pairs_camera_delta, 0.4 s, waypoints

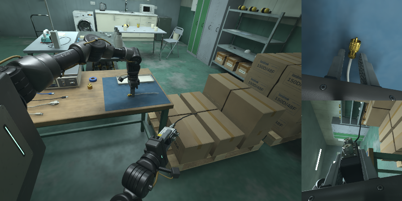R 73 141 584, 53 -44 73, 20 90 39, 30. L -129 -44 1039, -8 82 57, -31 -56 76, 27. Camera 587, 8 -81 -58

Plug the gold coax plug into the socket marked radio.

R: position x=+0 y=+0 z=+0 rotation rx=+0.2 ry=+0.1 rz=-0.1 grip=-30 | L: position x=+0 y=+0 z=-1 grip=-27
